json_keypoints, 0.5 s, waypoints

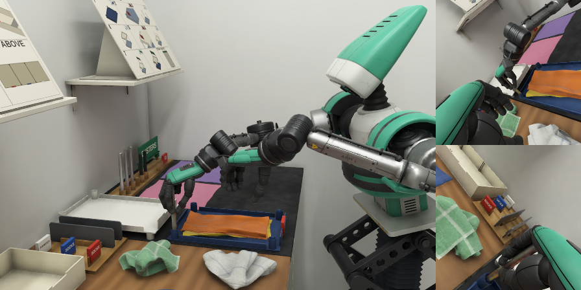R 643 64 92, 20 2 -98, 97 16 20, 3, tips 15 38 125, 23 54 125, 6 58 125, -10 42 58, -21 41 53. L 470 255 210, 14 -21 -97, -57 78 -26, 41, tips 15 -19 124, 21 -75 125, 4 -75 125, -13 -75 122, -28 -77 110. Base. Camera 582 1177 556, -5 -97 -25, -100 5 0
{"right": {"points": [618.7, 60.9, 209.9, 631.5, 62.0, 90.0, 654.0, 65.7, 94.7], "thumb": [15.0, 37.7, 124.5], "index": [23.5, 54.1, 125.0], "middle": [5.7, 57.8, 125.3], "ring": [-9.6, 42.1, 58.1], "little": [-21.4, 40.8, 52.7]}, "left": {"points": [453.2, 280.5, 326.4, 452.6, 278.8, 202.6, 487.8, 231.2, 218.2], "thumb": [15.3, -18.6, 124.3], "index": [21.0, -74.6, 125.3], "middle": [4.1, -74.9, 125.4], "ring": [-12.7, -75.5, 121.9], "little": [-27.6, -77.2, 109.6]}, "base": [0.0, 0.0, 0.000]}

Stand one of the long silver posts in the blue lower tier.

{"right": {"points": [620.5, 60.0, 189.7, 634.4, 61.0, 70.1, 653.8, 64.3, 74.1], "thumb": [15.0, 44.0, 122.3], "index": [23.5, 51.2, 124.1], "middle": [5.7, 53.8, 123.6], "ring": [-9.7, 42.1, 58.2], "little": [-21.4, 40.8, 53.7]}, "left": {"points": [454.0, 280.6, 326.2, 453.2, 278.9, 202.3, 488.6, 231.2, 217.9], "thumb": [15.0, -18.8, 124.3], "index": [20.9, -74.1, 125.3], "ring": [-12.6, -74.9, 121.8], "little": [-27.6, -77.0, 109.6]}}
